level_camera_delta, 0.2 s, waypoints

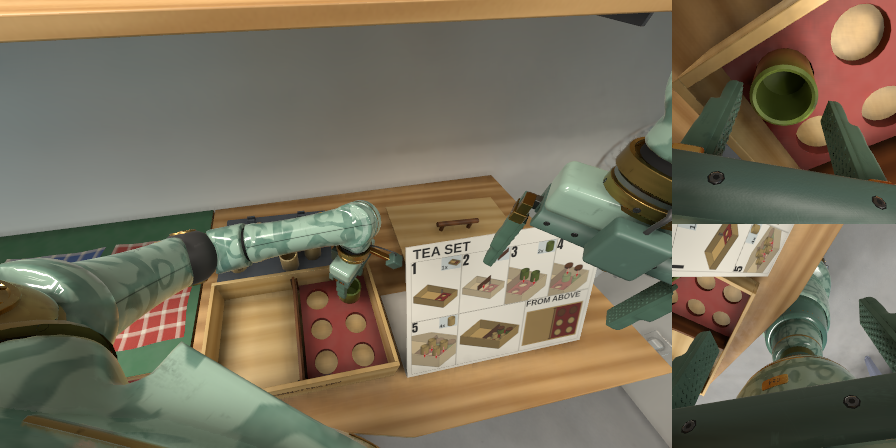R 231 252 143, -1 100 0, 80 1 -61, 110. L 34 562 321, -1 100 0, -55 0 -84, 62. Base. Head 25 48. Camera 641, 0 74 67, 100 0 0

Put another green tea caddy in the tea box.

R500499500500498500500 L460460520499489500503 B500500499 E501499
